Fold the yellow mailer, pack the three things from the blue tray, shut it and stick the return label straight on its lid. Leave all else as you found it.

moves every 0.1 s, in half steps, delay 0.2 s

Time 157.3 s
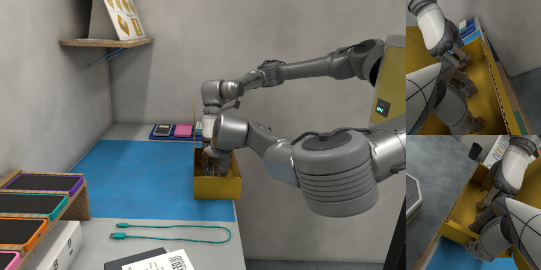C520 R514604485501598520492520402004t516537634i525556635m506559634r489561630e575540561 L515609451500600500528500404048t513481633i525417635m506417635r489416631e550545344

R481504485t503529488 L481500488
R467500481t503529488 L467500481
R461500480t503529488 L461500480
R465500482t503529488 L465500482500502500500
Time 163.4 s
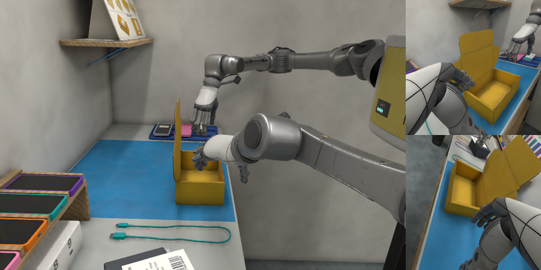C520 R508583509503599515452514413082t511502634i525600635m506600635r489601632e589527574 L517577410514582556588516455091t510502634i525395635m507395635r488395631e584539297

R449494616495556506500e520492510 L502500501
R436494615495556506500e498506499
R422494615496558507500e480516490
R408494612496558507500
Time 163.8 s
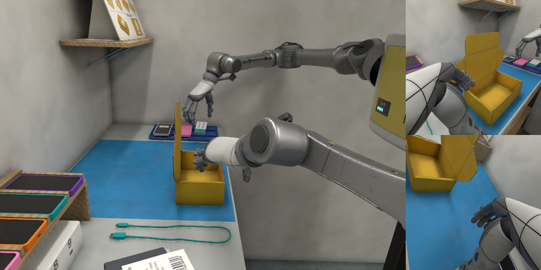C520 R500582535504600508420508441082t511502634i525600635m506600635r489601632e598522580 L518577409514580559590515459091t510502634i525395635m507395635r488395631e586541297

R394496609496556507500
R380498605496556507500
R401498582499546506500
R451498538502524505500
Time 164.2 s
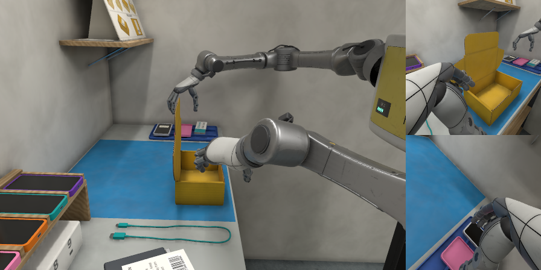C520 R480581560503600501402503480082t511502634i525600635m506600635r489601632e591527575 L518577409514580559590515459091t510502634i525395635m507395635r488395631e586541297

R490496506504508505500
hold
hold
hold
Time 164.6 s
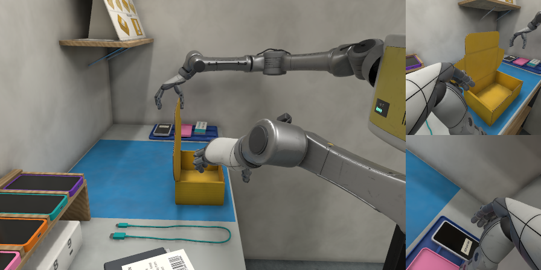C520 R467582571501600499400501501082t511502634i525600635m506600635r489601632e581529568 L518577409514580559590515459091t510502634i525395635m507395635r488395631e586541296

hold
R497500496 L500500500
R500500496 L501500498
R502500496
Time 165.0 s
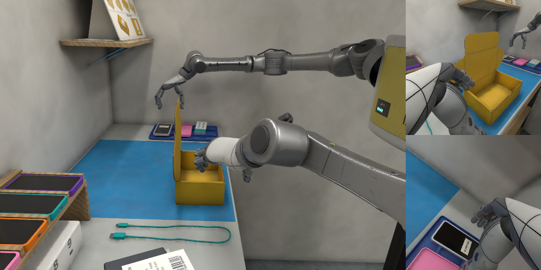C520 R467582571500600500400500501082t511502634i525600635m506600635r489601632e581530568 L518577409514580559590515459091t510502634i525395635m507395635r488395631e586541296

hold
hold
hold
B506499499
B517496498
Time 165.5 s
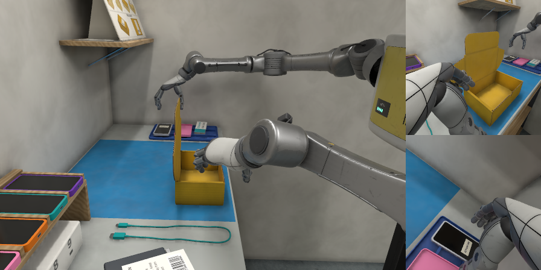C520 R466582571500600500400500501082t511502634i525600635m506600635r489601632e580530568 L517577409514580559590515459091t510502634i525395635m507395635r488395631e586541297

B524495497
B521495497
L499500502 B511497498
hold
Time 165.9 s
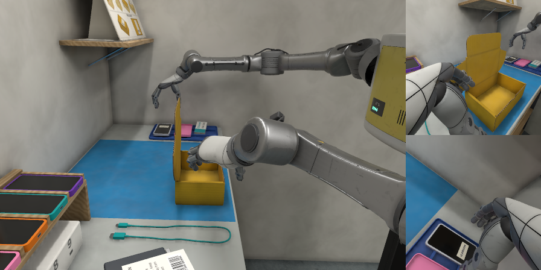C520 R461582573500600500400500502082t511502634i525600635m506600635r489601632e574530569 L512577411514580559590515458091t510502634i525395635m507395635r488395631e579541298

hold
hold
hold
hold
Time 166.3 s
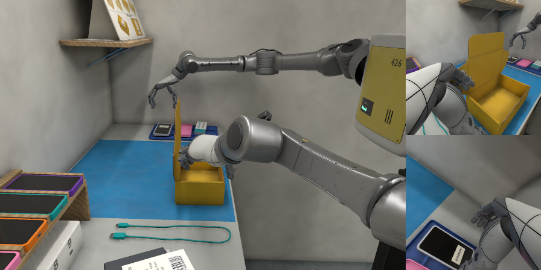C520 R459581575500600500400500502082t511502634i525600635m506600635r489601632e573530571 L509577413514580559589515458091t510502634i525395635m507395635r488395631e576541299

hold
hold
hold
hold
